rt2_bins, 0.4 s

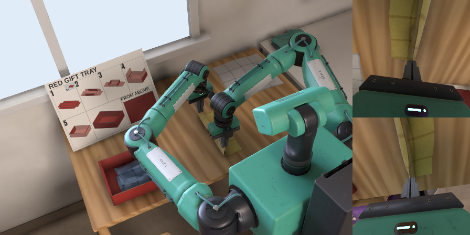R 422 -16 825, -1 0 -100, -12 -99 0, 2. L 634 -44 823, 0 -1 -100, 11 99 -1, 2. Base. Camera -402 554 2040, 63 -29 -72, -51 -86 -9

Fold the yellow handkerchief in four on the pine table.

0 130 152 109 128 128 128 255 131 152 109 128 128 128 255 128 128 128
